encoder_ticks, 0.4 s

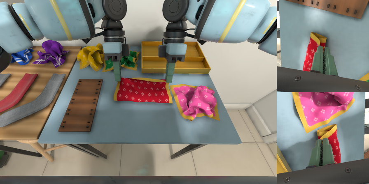R joints 134 21 -96 75 119 -103 -34, 526 -109 58, -45 1 -89, -89 0 45, 3. L joints 135 15 -97 71 120 -102 -33, 531 75 59, -45 -1 -89, 90 -1 -45, 3. Torso joints 224. Base. Head 0 54. Camera 242 0 371, 58 0 -81, 0 -100 0
3572,2284,958,2904,3401,873,1665,3,3579,2223,947,2853,3414,889,1668,3,224,0,0,2048,2049,2667

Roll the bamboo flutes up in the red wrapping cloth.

3558,2269,956,2867,3404,859,1645,5,3565,2203,944,2809,3418,868,1648,6,224,0,0,2048,2049,2667
